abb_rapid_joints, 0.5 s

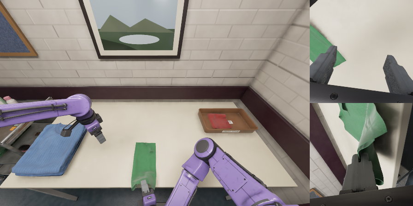R joints 65 -2 44 121 -139 -134 92, 262 56 80, 82 32 -48, -50 0 -86, 2. L joints 152 52 22 120 -44 -76 18, 431 285 262, 0 0 -100, 70 71 0, 80. Torso joints 816. Base. Head 0 43. Camera 133 0 758, 73 0 -68, 0 -100 0
T_ROB_R: MoveAbsJ [65.0,-1.8,44.3,121.1,-139.5,-133.5,92.3], vmax, fine, tool0;
T_ROB_R: g_MoveTo 2.2;
T_ROB_L: MoveAbsJ [151.9,51.7,21.6,120.4,-44.0,-75.9,18.1], vmax, fine, tool0;
T_ROB_L: g_MoveTo 80.3;
Set_torso [816.3];
Set_base [0.0,0.0,0.0];
Set_head [0.1,43.0];

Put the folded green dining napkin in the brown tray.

T_ROB_R: MoveAbsJ [85.3,4.4,50.8,127.5,-136.4,-106.0,80.2], vmax, fine, tool0;
T_ROB_R: g_MoveTo 0.0;
T_ROB_L: MoveAbsJ [152.0,51.7,21.6,120.4,-43.8,-76.0,18.2], vmax, fine, tool0;
Set_head [0.0,43.0];
